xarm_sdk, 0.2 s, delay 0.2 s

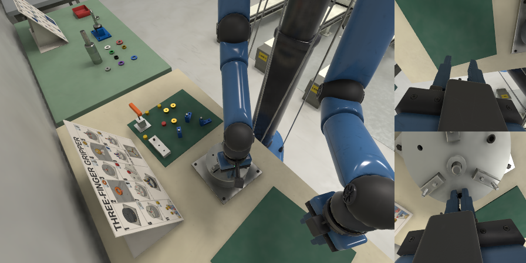R 465 168 93, 0 0 -100, -84 54 0, 9. L 490 426 223, 0 0 -100, -48 -88 0, 35. Base. Camera 730 320 763, -37 -44 -82, -72 69 -5
right.set_servo_cartesian([464.7, 167.9, 92.6, -180.0, -0.1, -122.5])
right.set_gripper_position(78)
left.set_servo_cartesian([489.8, 426.2, 222.9, 179.9, -0.1, -28.8])
left.set_gripper_position(312)
base.move(0.0, 0.0, 0.0)

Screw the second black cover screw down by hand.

right.set_servo_cartesian([464.7, 167.5, 93.0, -180.0, -0.1, -119.2])
right.set_gripper_position(214)
left.set_servo_cartesian([489.6, 426.1, 223.0, 179.9, -0.1, -28.8])
base.move(0.0, -0.1, 0.0)
